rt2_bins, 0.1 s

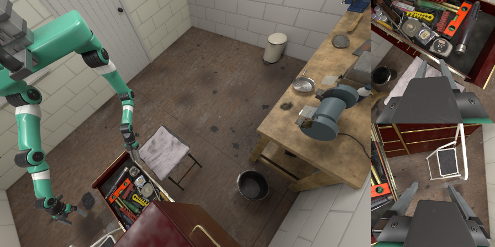R 488 -449 169, 31 -16 -94, -3 -99 16, 80. L 347 2 131, 49 -34 -80, -59 -81 -3, 33. Base. Camera 890 324 1106, -50 9 -86, 51 83 -21

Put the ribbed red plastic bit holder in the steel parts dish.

0 128 128 128 128 128 128 0 128 128 128 128 128 128 150 144 132 116
